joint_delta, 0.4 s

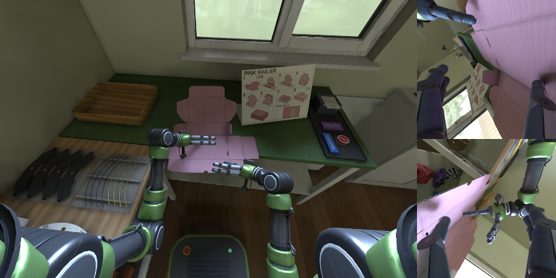R joints 3 -20 136 30 -75 -91, 432 -58 83, 36 91 -21, -54 38 75, 126, tips 0 -75 145, 12 74 147, -12 74 146. L joints -5 8 115 22 -88 -88, 562 13 81, 21 -91 -37, 51 42 -75, 126, tips 0 89 139, 12 -74 147, -12 -74 147. Torso joints 448. Base. Head 0 52. Camera 107 0 687, 61 0 -79, 0 -100 0

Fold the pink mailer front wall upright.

R398306506414791574500t500500500i500499500m500499500 L506588402511369474500t500486506 B500500500
